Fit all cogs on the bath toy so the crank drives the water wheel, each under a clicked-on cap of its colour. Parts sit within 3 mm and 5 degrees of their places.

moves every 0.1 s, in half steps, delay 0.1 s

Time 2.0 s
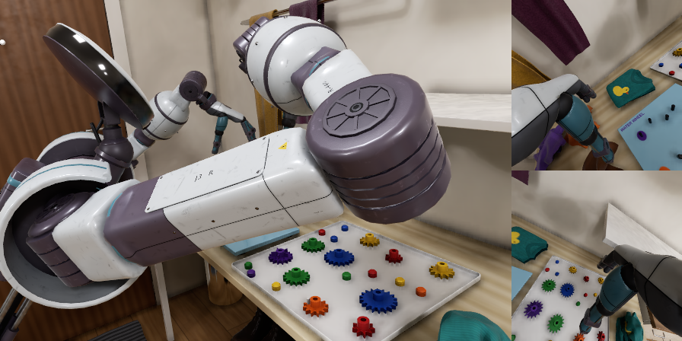C516 R526547462500600500592500539119t521486652i530630654m506630655e528524343 L473569582500600501408500462119t521514652i530370654m506370654e359580602

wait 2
L500502500
R500502500e499496497 Le497496498
Re499494497
hold
Re498492496 Le493494496
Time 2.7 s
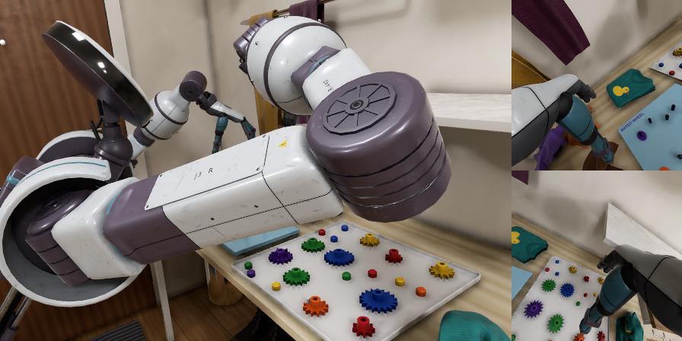C516 R526547462500600500592500539119t521486652i530630654m506630655e528523343 L473569582500600501408500462119t521514652i530370654m506370654e359579602

Re498488496 Le492490495
Re497484493 Le490488494
Re499486494 L500504500e492492495
R500502500e497484493 Le493492493
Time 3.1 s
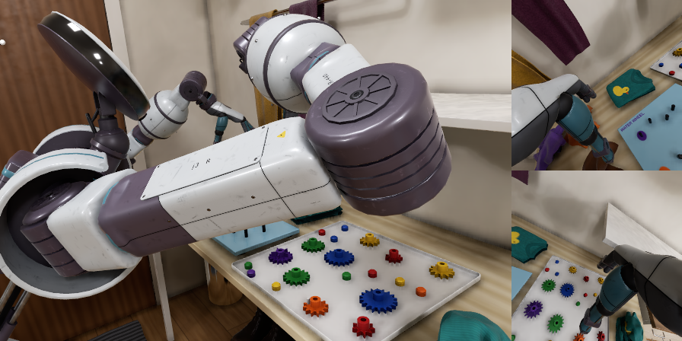C516 R526547462500600500592500539119t521486652i530630654m506630655e528521342 L473569582500600500408500462119t521514652i530370654m506370654e357577601

Re497482493 Le491490492
Re497480493 Le491490492
Re499480494 Le491490492
R500502500e499480494 Le492492490
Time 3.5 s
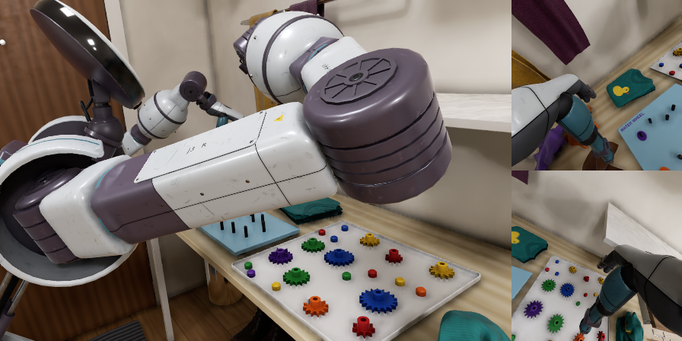C516 R526547462500600500592500539119t521486652i530630654m506630655e527517341 L473570583500600500408500462119t521514652i530370654m506370654e355576600

Re497478493 Le490490489
Re497478493 Le490490489
Re499478494 L500502500e493492488
Re499476494 Le491492487
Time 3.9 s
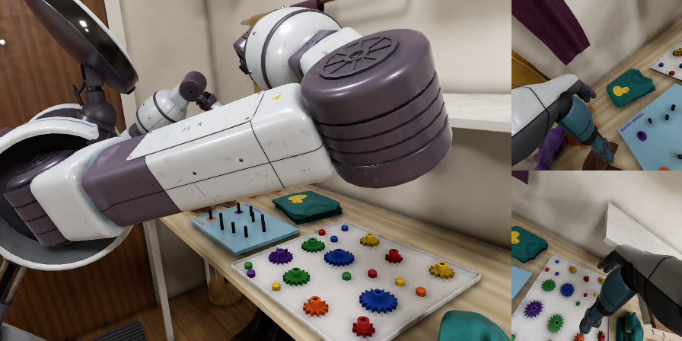C516 R526547462500600500592500539119t521486652i530630654m506630655e527513340 L473570582500600500408500462119t521514652i530370654m506370654e353574598

R500502500e496476495 Le490488486
Re496476495 L500502500e490488486
Re498476496 Le491490487
Re498476496 Le491488487
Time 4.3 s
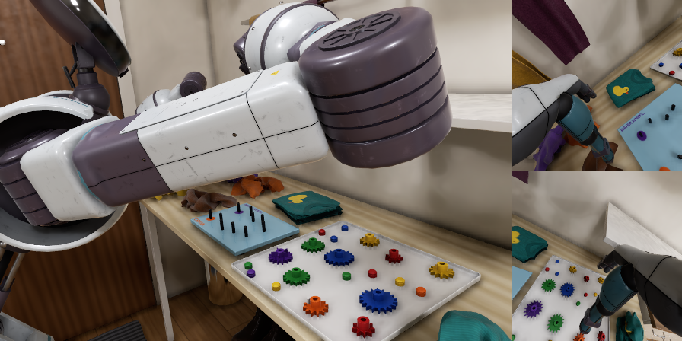C516 R526548462500600500592500539119t521486652i530630654m506630655e526508339 L473570582500600500408500462119t521514652i530370654m506370654e351572595

Re498476496 Le491488487
Re498476496 Le491486487
Re498478496 Le491486487
R498502499e497478498 Le491486485
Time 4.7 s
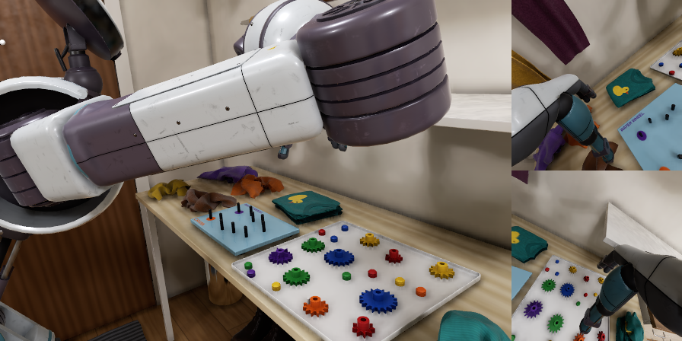C516 R526548462500600500592500539119t521486652i530630654m506630655e525503338 L473570582500600500408500462119t521514652i530370654m506370654e349569592

Re495474497 L500502500e489486484
Re495472497 Le489482484
Re494472498 Le489482484
Re492470497 Le490482482
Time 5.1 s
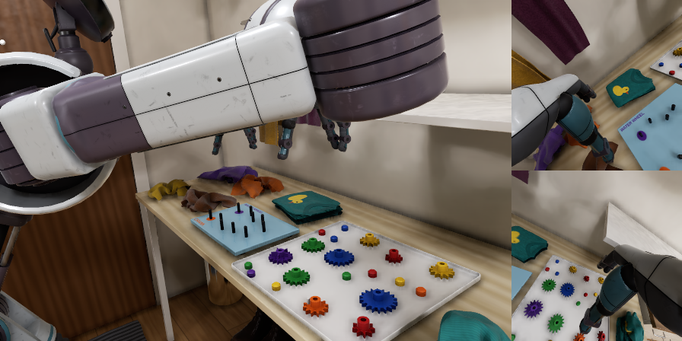C516 R526548462500600500592500539119t521486652i530630654m506630655e525498337 L473570582500600500408500462119t521514652i530370654m506370654e347566589

Re492468497 Le489480481
Re489468498 L500500500e489478481
Re489466498 Le489478481
Re488466497 Le489478481
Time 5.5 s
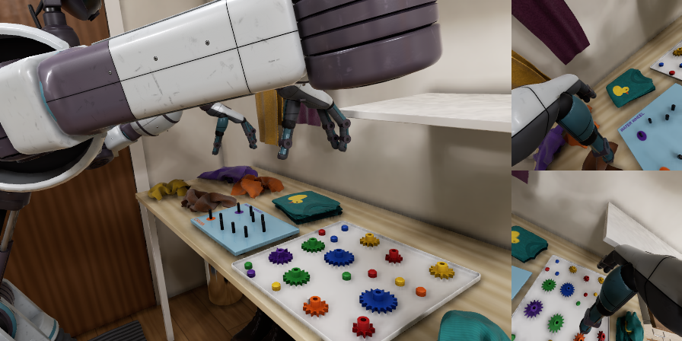C516 R526548462500600500592500539119t521486652i530630654m506630655e523491337 L473570582500600500408500462119t521514652i530370654m506370654e345562586

R500498500e487464499 Le489478481
Re484464499 Le491478480
Re484468499 L500498500e492478483
Re485474498 Le494482484
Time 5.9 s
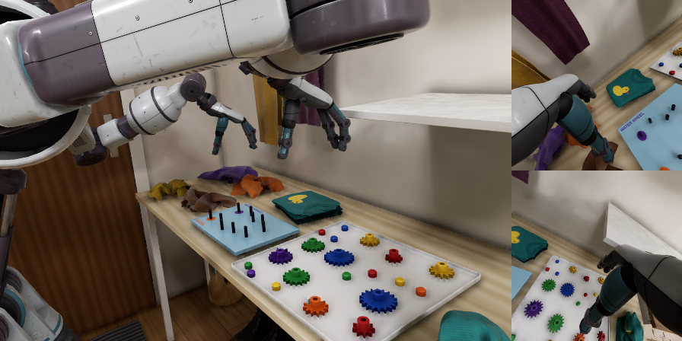C516 R526547462500600500592500539119t521486652i530630654m506630655e520484337 L473570582500600500408500462119t521514652i530370654m506370654e343558582

R499500497e487478499 Le496486488
Re489480498 L500498500e496490491
Re491484499 Le497490493
R500496500 L500496500
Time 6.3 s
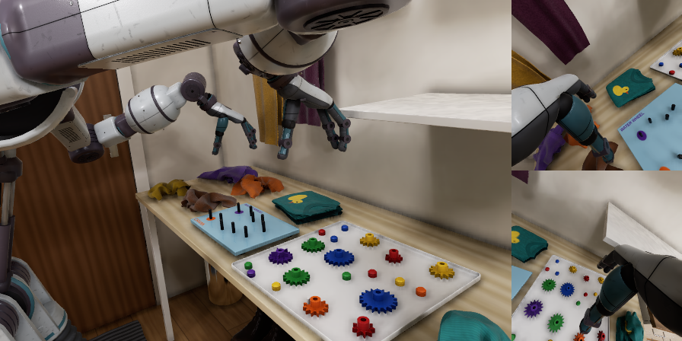C516 R526548462500600500592500539119t521486652i530630654m506630655e518479337 L473570582500600500408500462119t521514652i530370654m506370654e341555579

R499494502e493490500 Le500494496
Re496492500
hold
hold
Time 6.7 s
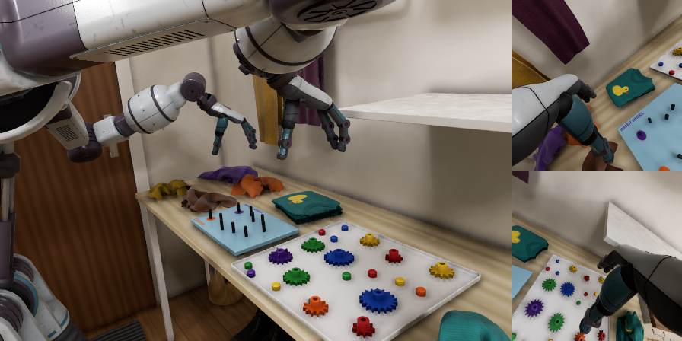C516 R526547462500600501592500539119t521486652i530630654m506630655e516477337 L473569582500600500408500462119t521514652i530370654m506370654e341554578

hold
hold
hold
hold
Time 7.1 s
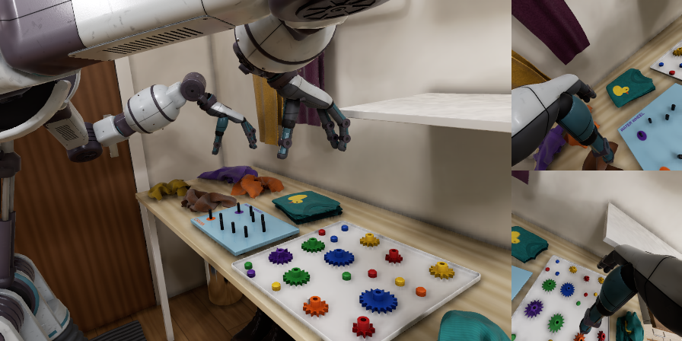C516 R526547462500600500592500539119t521486652i530630654m506630655e516477337 L473570582500600500408500462119t521514652i530370654m506370654e341554578

hold
Li502500500m501500500
Li503500500m502500500
Li503500500m503500500
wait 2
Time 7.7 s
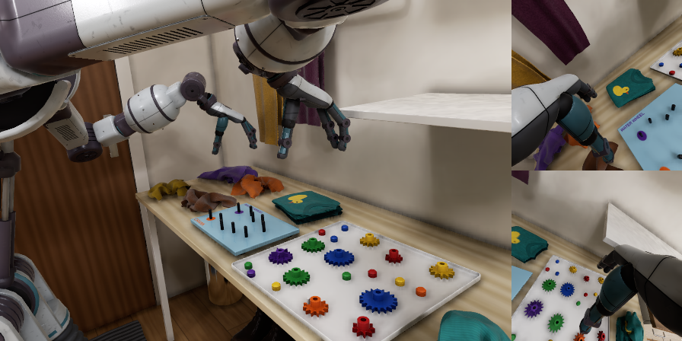C516 R526547462500600500592500539119t521486652i530630654m506630655e516477337 L473570582500600500408500462119t521514652i533371654m508370654e341554578

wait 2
R503490488 L509504487500502500500t500499500i500504501m500502500
R507480474 L522508469500504500500t500495501i500508501m500505500
R516460453 L540516440500510500500t500492501i500510500m500508500
R521446433 L554522418500516500500t500490501i500510500m500510500
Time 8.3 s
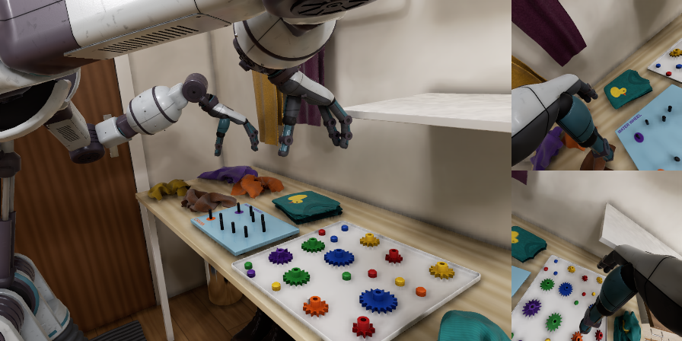C516 R527545459500600500592500539119t521486652i530630654m506630655e515476334 L476571579500600500407500464114t522510653i533378655m509374654e343555577

R525436421e452480415 L563528405500520500500t500490500i500509500m500511500
R525436416e447484412 L566528404501524498500t500490500i500510500m500511500
R525432416e444488417 L566528404501526498500t500490500i500510500m500510500
R524432418e444494421 L565530406498528499500t500490500i501511500m500510500
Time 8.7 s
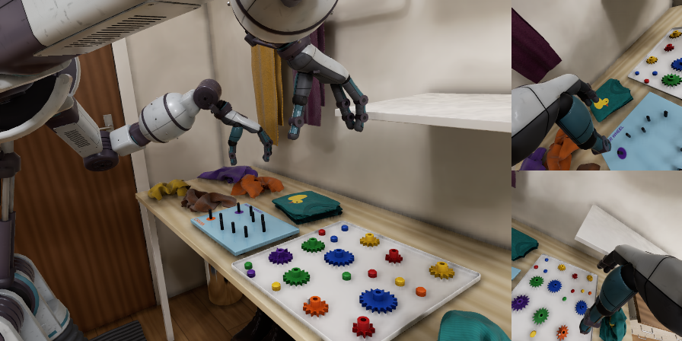C516 R532532443500600501592500539119t521486652i530630654m506630655e506473318 L488577560500600501402500478087t522497653i533391655m509388654e356562574

R526432419e444496428 L566528404498530499500t500489500i501511500m500510500
R527436417e443498433 L566530404498532499500t500489500i500511500m500511500
R527434417 L566528404499532497500t500489500i500510500m500511500
R527432417 L566528404499532497500t500490500i500510500m500511500
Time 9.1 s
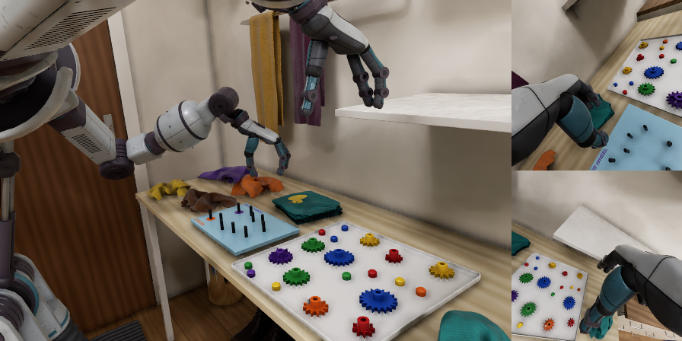C516 R537518426500600501592499539119t521486652i530630654m506630655e494473302 L502583540500600500400500500060t522483653i534405655m509401655e371569569

R524434418 L564530403498532499500t500491500i500510500m500511500
R526434419 L566528404498532499500t500491500i500505500m500510500
R524442430 L566530404499532497500t500491500i500504500m500505500
R520454442 L566530404499532497500t500497500m500503500
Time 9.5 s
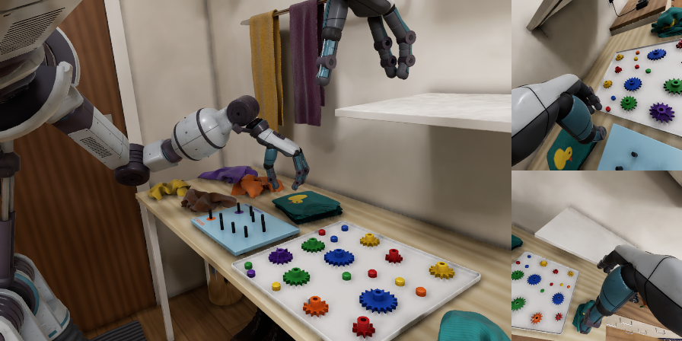C516 R542505409500600501592499539119t521486652i530630654m506630655e484475291 L515589520501600500403501522037t522472653i534415655m509415655e387574562

R511468460 L565528406498530499500t500497500
R508478477 L565528406498528499500t500497499i500503499m500503499
R504490490 L565528406499526497500t500499500i499500500m500501500
L565530406499524497500t500499500i500499500
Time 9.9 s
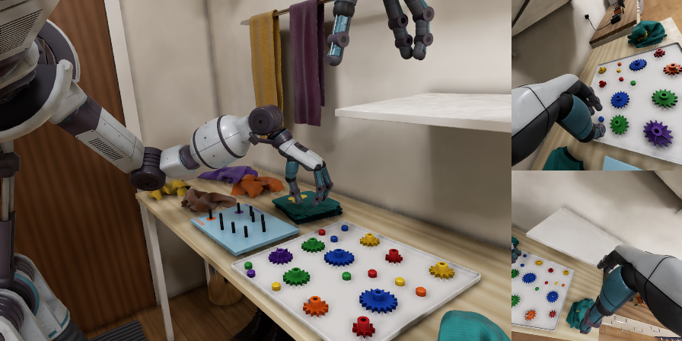C516 R544498402500600501592499539119t521486652i530630654m506630655e479476287 L529595501501600499409501543029t522467653i534418654m509417654e403576553

L560534410499520497500
L554540418498516499500
L540554440500512500500
L526562462
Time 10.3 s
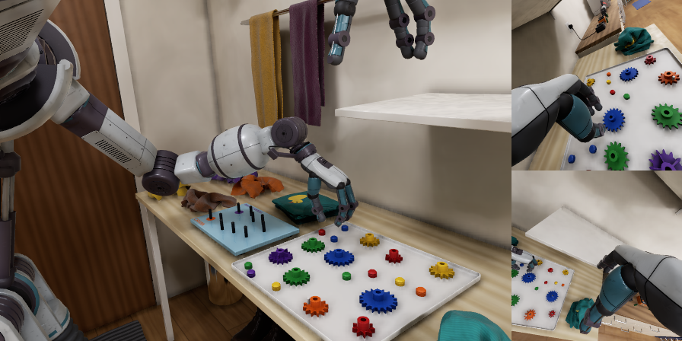C516 R544499402500600500592500539119t521486652i530630654m506630655e479476287 L541603483501600499416502555030t522467653i534417654m509417655e417578542

L512556481499502497500
L503538495
L501518503
hold
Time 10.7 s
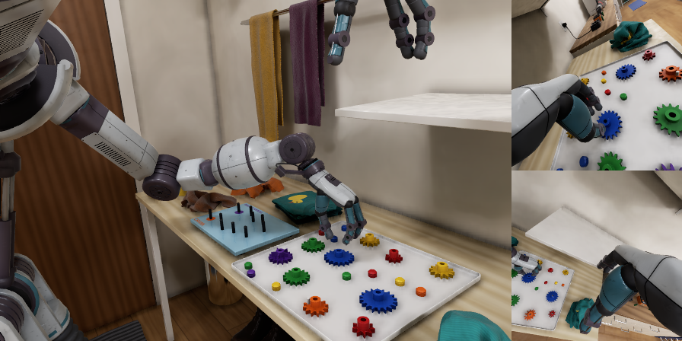C516 R544498402500600500592500539119t521486652i530630654m506630655e479476287 L543612479502600499417502556030t522467653i534416654m509417655e419580537

hold
hold
Lt500499500i500501500m500501500
L498504499t500497500
L499508497t500499500
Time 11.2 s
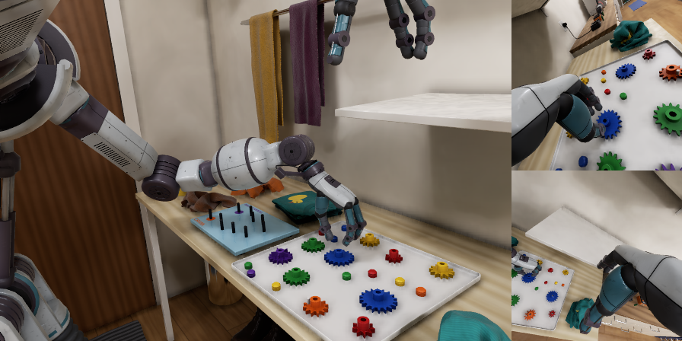C516 R544499402500600501592500539119t521486652i530630654m506630655e479476287 L543613479502600499417502556029t522467653i534417654m509417655e419580536

L498512496
L499512494
L499512494
L500510496
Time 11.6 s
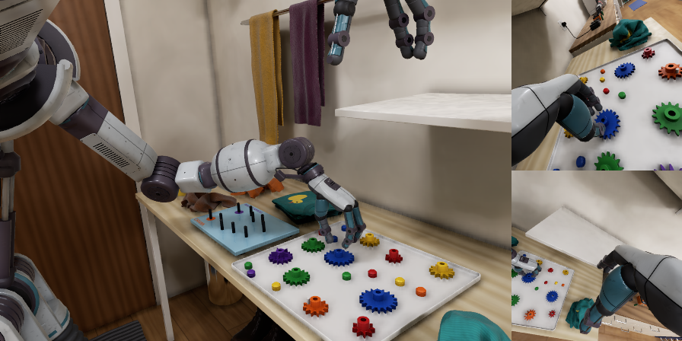C516 R544499402500600501592500539119t521486652i530630654m506630655e479476287 L543615479502600499417502556028t522466653i534417654m509418654e418581536

L499510497
L498510499
L500512500
L502510501
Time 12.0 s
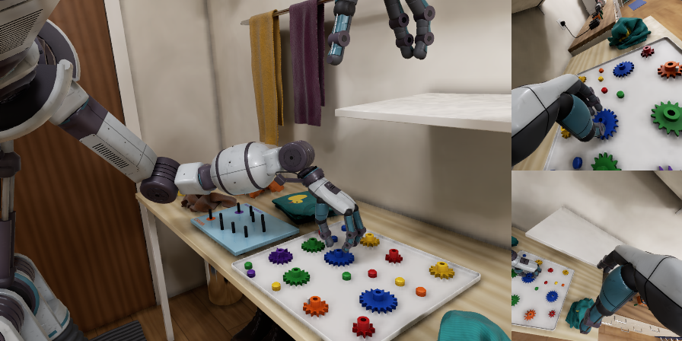C516 R544499402500600501592500539119t521486652i530630654m506630655e479476287 L543617478502600499417502556028t522466653i534417654m509418654e418582535

L500510500
L500510500
L500512500
L500510500
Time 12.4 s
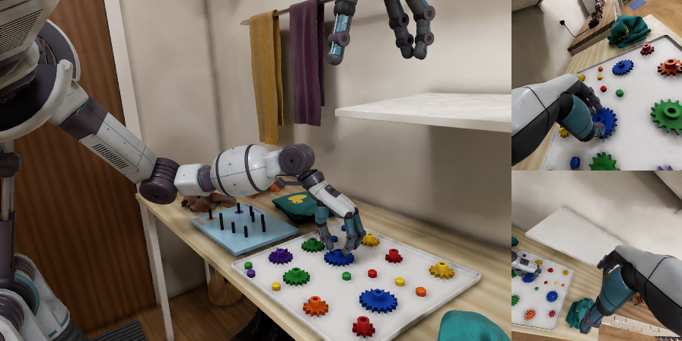C516 R544499402500600501592500539119t521486652i530630654m506630655e479476287 L543619478502600499417502556028t522466653i534417654m509418654e417582535

L500510500
L500510500
L500512500
L500512500
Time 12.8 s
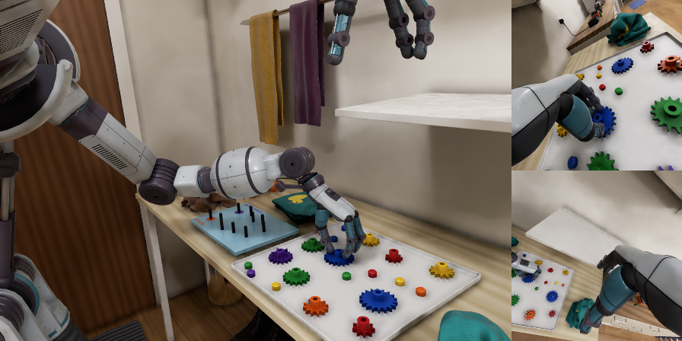C516 R544499402500600501592500539119t521486652i530630654m506630655e479476287 L543621478502600499417502556028t522466653i534417654m509418654e417583534

L500500500
Lt499501500
hold
hold
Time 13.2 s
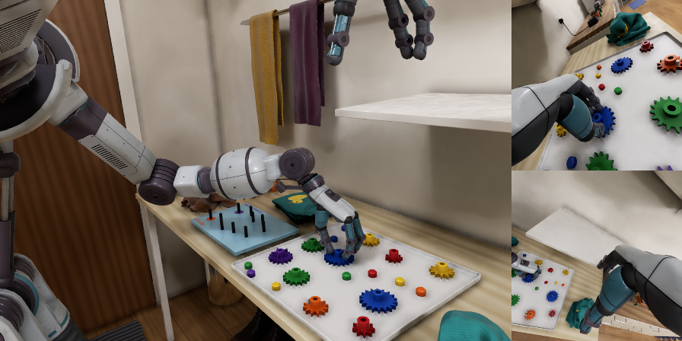C516 R544499402500600500592500539119t521486652i530630654m506630655e479476287 L543622478502600499417502556028t522466653i534417654m509418654e417583534

hold
hold
Li500501500m500501500
Lt500496500i500504500m500505500
Li500505500
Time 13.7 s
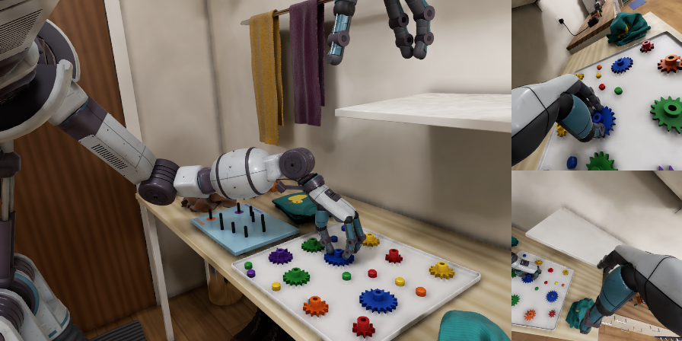C516 R544498402500600501592500539119t521486652i530630654m506630655e479476287 L543622478502600499417502556028t521466653i534418654m509418654e417583534

Lt500496500i500505500m500505500
Lt500496500i500505500m500505500
Li500504500
Lt500499500i500503500
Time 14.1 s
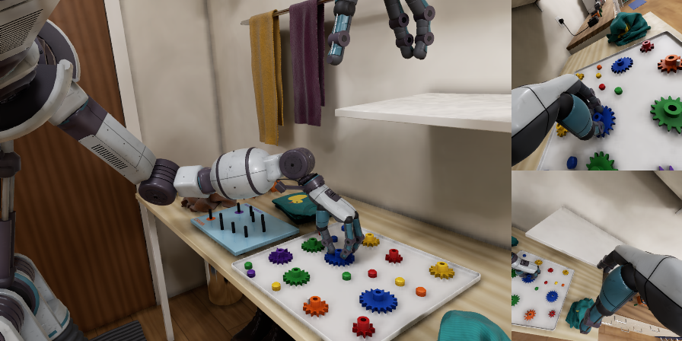C516 R544499402500600501592500539119t521486652i530630654m506630655e479476287 L543622478502600499417502556017t521462653i534424655m509424655e417583534

Lt500497499i499501499m500501499
Lt501492498i499503499m500503498
Lt501489497i499504499m500504498
Li499505498
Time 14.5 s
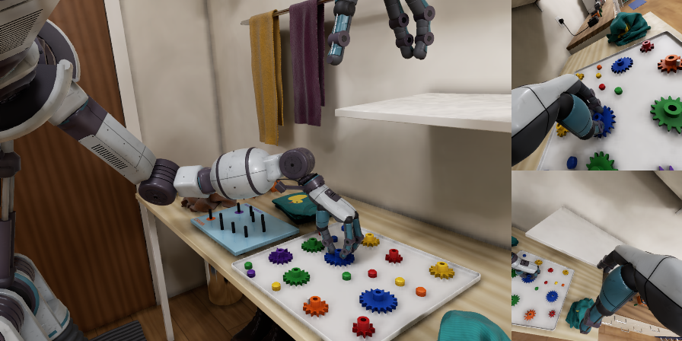C516 R544499402500600501592500539119t521486652i530630654m506630655e479476287 L543622478502600499417502556014t521460653i533425654m509426654e417583534

Lt501491497i499506498m500505498
hold
Lt500491498
hold
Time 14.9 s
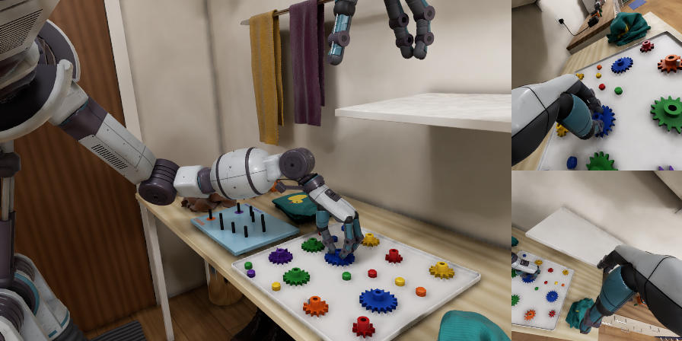C516 R544498402500600501592500539119t521486652i530630654m506630655e479476287 L543622478502600499417502556012t522459652i533426654m509427654e417583534

hold
hold
L498484499
L496468502
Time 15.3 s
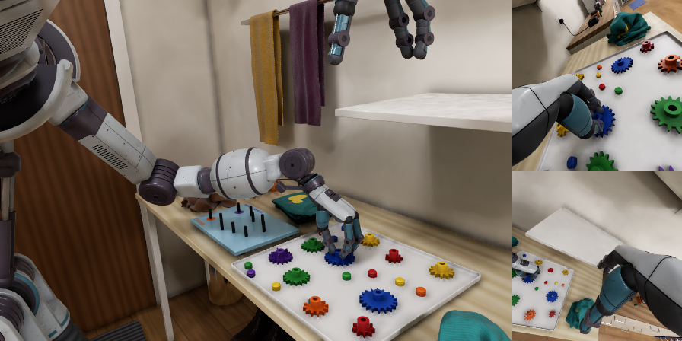C516 R544498402500600501592500539119t521486652i530630654m506630655e479476287 L543622478502600499417502556012t522459653i533426654m509427654e417583534

L480452516
L461452532500502500500
L437460550
L422472562499504502500
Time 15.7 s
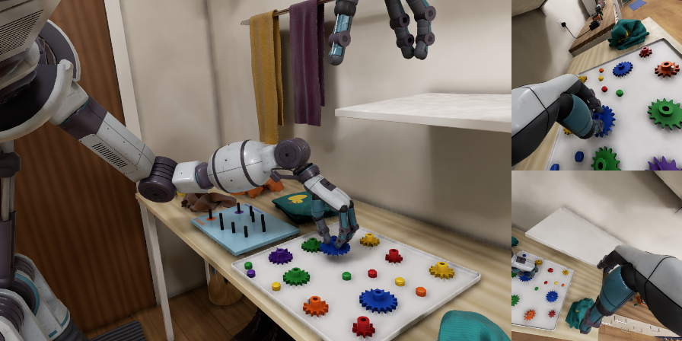C516 R544499401500600501592500539119t521486652i530630654m506630655e479476287 L539614481503600499417503556012t522459653i533426654m509427654e415581539

L414482568499504502500
L413484570501506503500
L413486570501506503500
L413484570499506502500
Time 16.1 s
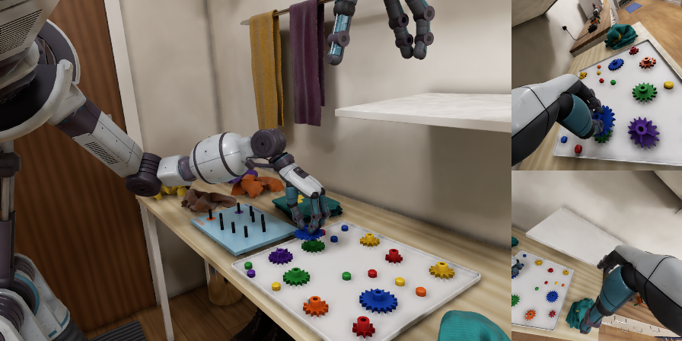C516 R544499402500600501592500539119t521486652i530630654m506630655e479476287 L522609494503600499419503559012t522459653i533426654m509427654e399580551

L411486569499506502500
L410486571
L412488572501506503500
L412492572499506502500
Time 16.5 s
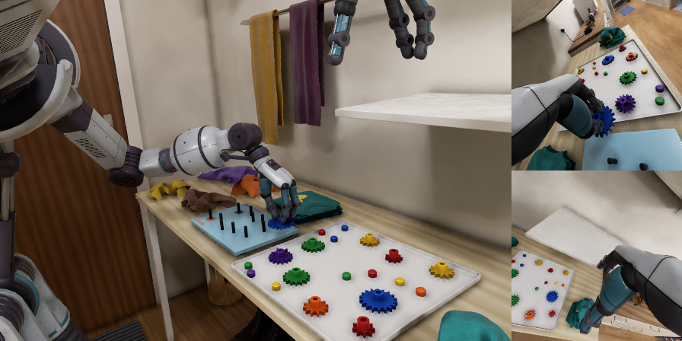C516 R544499402500600501592500539119t521486652i530630654m506630655e479476287 L504606508502600499421503562012t522459653i533426654m509427654e380574563

L413496570499506502500
L413496570499506502500
L413494570501506503500
L412496572501506503500
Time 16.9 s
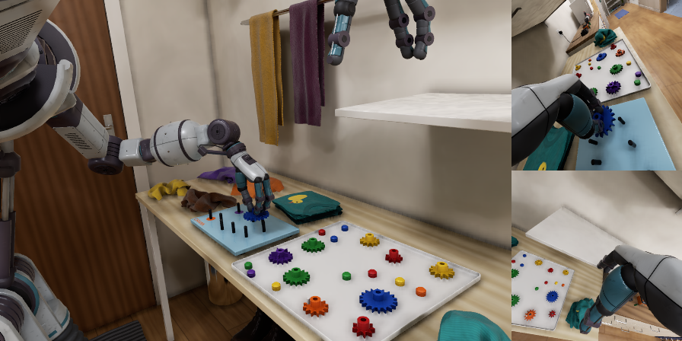C516 R544499402500600501592500539119t521486652i530630654m506630655e479476287 L486604522502600499424503565012t522459653i533426654m509427654e361564573

L411496569
L414496568500504500500
L424498560
L437502550499504502500
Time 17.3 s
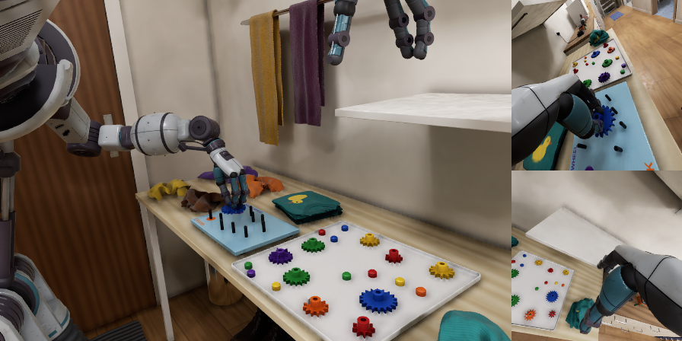C516 R544499402500600501592500539119t521486652i530630654m506630655e479476287 L468603536502600499426502568012t522459653i533426654m509427654e341548581

L457506534499502502500
L475508520
L490506508t499490497m500504499
L498502503
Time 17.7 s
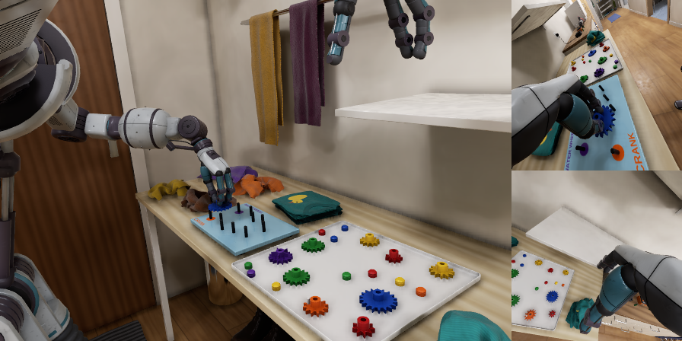C516 R544499402500600501592500539119t521486652i530630654m506630655e479476287 L458604544502600499427502569012t522459653i533426654m509427654e331537584

hold
hold
L500504500
L501508498
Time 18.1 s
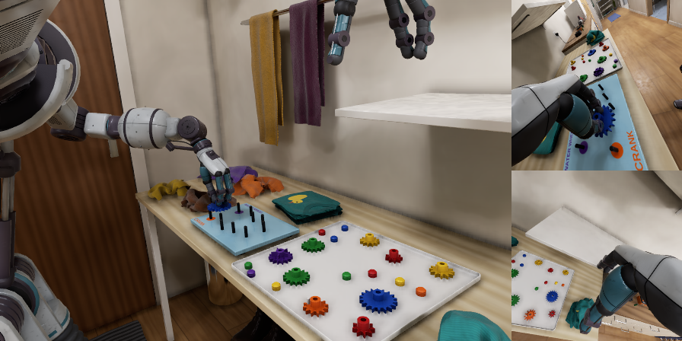C516 R544499402500600501592500539119t521486652i530630654m506630655e479476287 L458604544502600499427502569012t521458653i534426654m509426654e331537584

L501512498
L503512499
L502512501
L500512500
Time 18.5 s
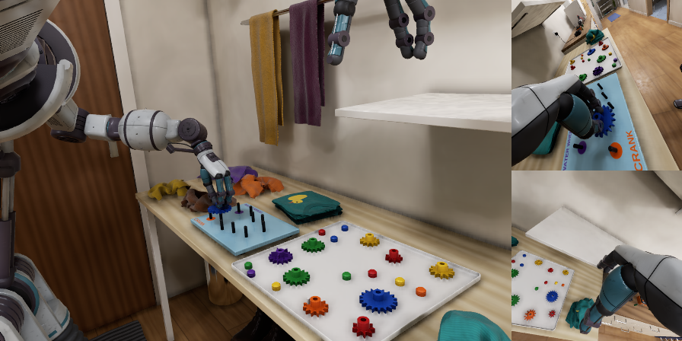C516 R544499402500600501592500539119t521486652i530630654m506630655e479476287 L458606544501600499427502569012t521458653i534426654m509426654e331538583

L500512500
L500512500
L500512500
L500512500
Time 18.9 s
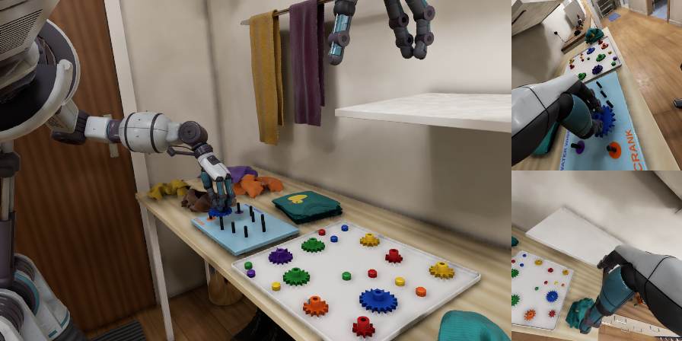C516 R544498402500600501592500539119t521486652i530630654m506630655e479476287 L458609544501600499427502569012t521458653i534426654m509426654e332540583

L498512499
L498512499
L500512500
L500512500
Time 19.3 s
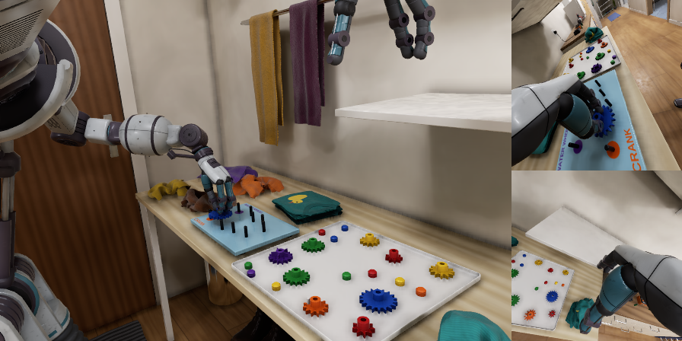C516 R544499402500600501592500539119t521486652i530630654m506630655e479476287 L458611544502600499427502569012t521458653i534426654m509426654e331541582

L500512500
L500512500
L499512502
L499512502
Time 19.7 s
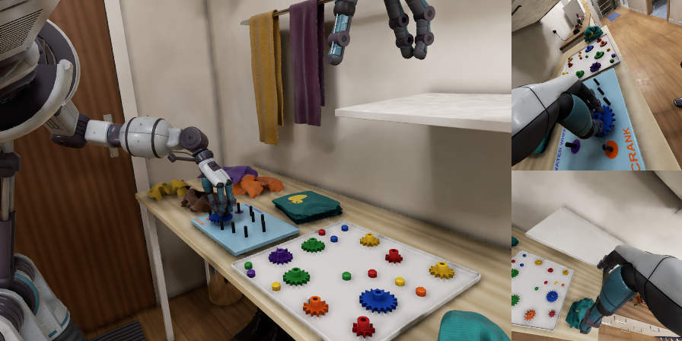C516 R544499402500600501592500539119t521486652i530630654m506630655e479476287 L458614544501600499427502569012t521458653i534426654m509426654e332542582

L500512500
L500512500
L500512500t501491498i499505499m500505498
L500512500
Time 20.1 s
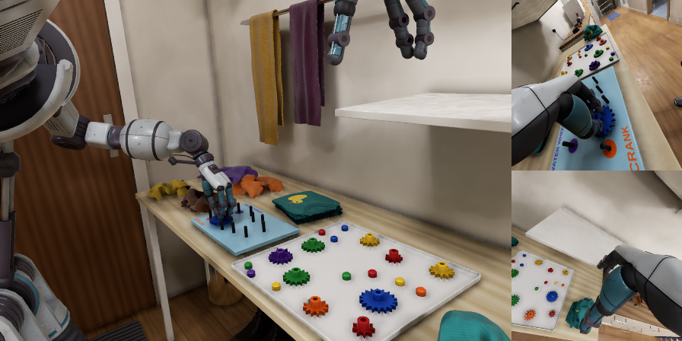C516 R544499402500600501592500539119t521486652i530630654m506630655e479476287 L458616544501600499427502569012t521458653i534426654m509426654e332544581

L500512500
L500512500
L500500500
hold
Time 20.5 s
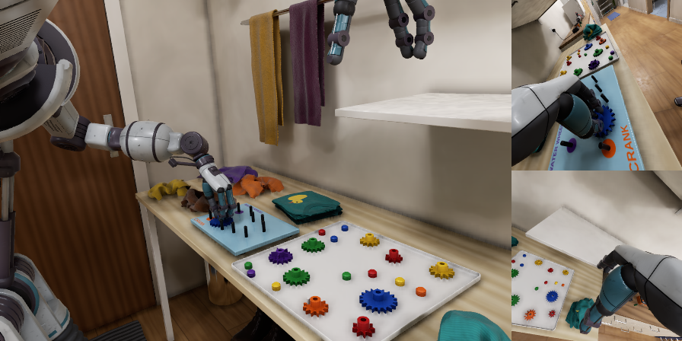C516 R544498401500600501592499539119t521486652i530630654m506630655e479476287 L459617544502600499427502569012t521458653i534426655m509426654e332544580

hold
hold
hold
hold
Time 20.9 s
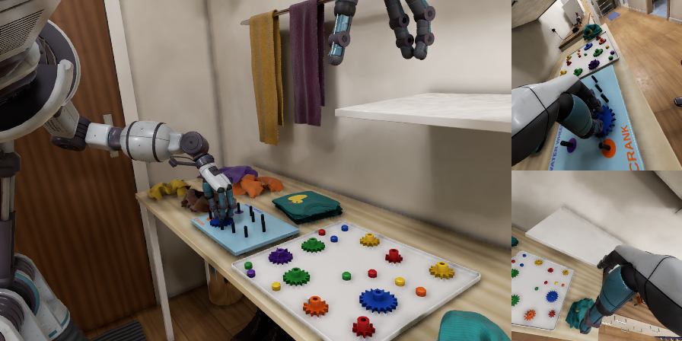C516 R544499402500600500592500539119t521486652i530630654m506630655e479476287 L459617544501600499427502569012t521458653i534426655m509426654e332544581

L500500500t501495498i500503499m500503499
L500498500t500499500i500501500m500501500
Lt500501500i500499500m500499500
L500496500
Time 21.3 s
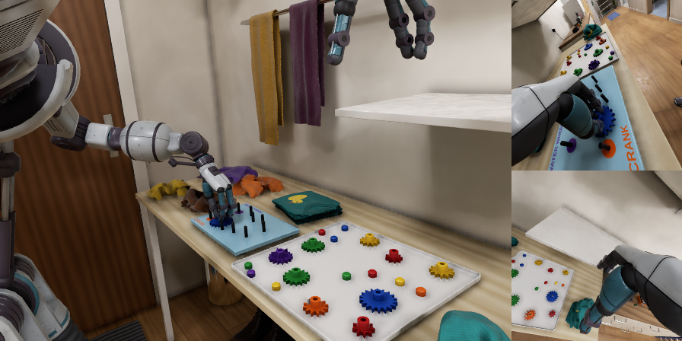C516 R544499402500600501592500539119t521486652i530630654m506630655e479476287 L458617544501600499427502569014t521460653i534425655m509426655e332544581

Lt500501500i500499500m500499500
L500494500i500499500m500499500
L500482500t500504500i499496500m500496500
L501466498t500507500i499492500m500491500
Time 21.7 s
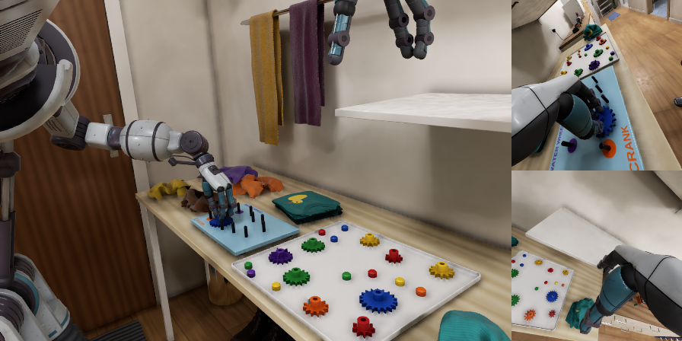C516 R544498402500600501592500539119t521486652i530630654m506630655e479476287 L458616544501600499427502569017t521461653i534423655m509424655e332544581

L507454485500502500500i500494500m500493500
L515454469500504500500
L532468439500508500500
L547488416500510500500
